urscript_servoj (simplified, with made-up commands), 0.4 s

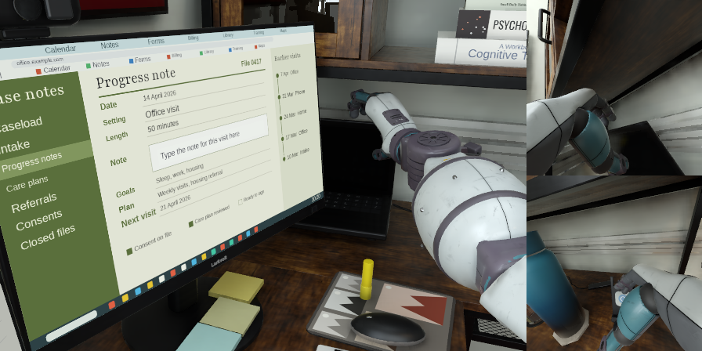R joints -26 26 -20 144 -25 -59 96, 347 -140 130, 43 46 -78, 74 -67 0, 119, tips 21 -14 152, 30 130 154, 6 130 155. L joints 28 27 -26 94 -48 -17 91, 825 182 223, 81 -26 -53, -56 -10 -82, 75, tips 21 -10 153, 30 -106 155, 6 -106 155. Torso joints 554. Camera 43 820 490, 84 -42 -35, -44 -90 1
right: servoj([-0.4621, 0.4610, -0.3445, 2.5063, -0.4312, -1.0217, 1.6701])
right: rq_move(0)
right: set_thumb([0.021, -0.014, 0.152])
right: set_index([0.030, 0.130, 0.154])
right: set_middle([0.006, 0.130, 0.155])
left: servoj([0.4802, 0.4767, -0.4533, 1.6383, -0.8396, -0.2938, 1.5928])
left: rq_move(94)
left: set_thumb([0.021, -0.010, 0.153])
left: set_index([0.030, -0.106, 0.155])
left: set_middle([0.006, -0.106, 0.155])
set_torso([0.554])

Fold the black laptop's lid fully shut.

right: servoj([-0.4629, 0.4616, -0.3438, 2.5061, -0.4302, -1.0209, 1.6707])
left: servoj([0.5941, 0.3901, -0.4770, 1.4750, -0.8986, -0.2462, 1.6226])
left: rq_move(93)
